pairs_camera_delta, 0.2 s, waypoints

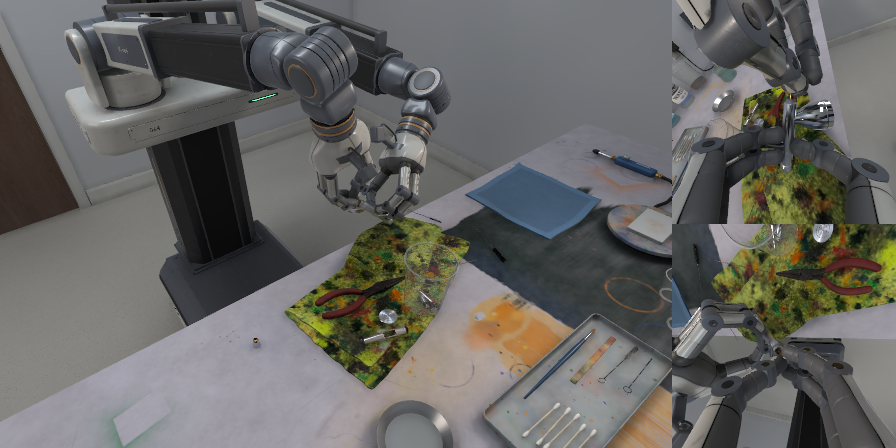R 24 -48 694, 17 55 82, -80 56 -21, 0, tips 0 -5 145, 12 6 147, -12 4 146. L 73 -13 724, -38 91 -16, -55 -9 83, 4, tips 0 14 130, 12 -7 131, -12 -7 131. Camera 543, -3 -78 -62

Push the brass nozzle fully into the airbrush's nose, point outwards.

R: position x=-1 y=+0 z=+1 rotation rx=+0.0 ry=-0.6 rz=-1.1 grip=+1 thumb thumb_x=+0 thumb_y=+3 thumb_z=-2 index index_x=+0 index_y=-5 index_z=-3 middle middle_x=+0 middle_y=-2 middle_z=-1 | L: position x=+0 y=+0 z=-1 rotation rx=-0.5 ry=+1.3 rz=-0.4 grip=-4 thumb thumb_x=+0 thumb_y=-18 thumb_z=-12 index index_x=+0 index_y=+18 index_z=-16 middle middle_x=+0 middle_y=+16 middle_z=-10
